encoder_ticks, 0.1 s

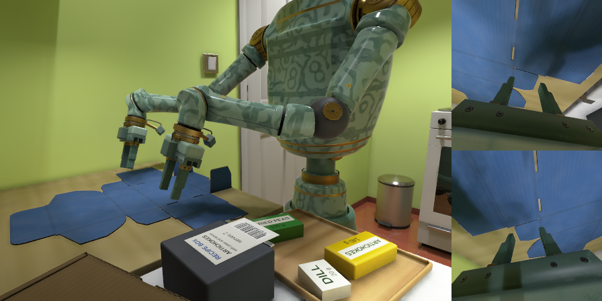R joints 45 25 -33 70 69 -88 36, 605 -246 60, 31 19 -93, -17 98 14, 50. L joints 42 4 -40 77 48 -102 79, 561 62 60, 34 -7 -94, -13 98 -12, 50. Torso joints 359. Base. Camera 742 677 279, -47 -86 -20, -88 48 -3
2565,2335,1669,2844,2835,1044,2458,50,2522,2097,1592,2928,2595,890,2944,50,359,0,0,2048

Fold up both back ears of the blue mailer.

2626,2270,1648,2656,2764,1148,2358,50,2566,2086,1570,2790,2549,1004,2876,50,359,0,0,2048
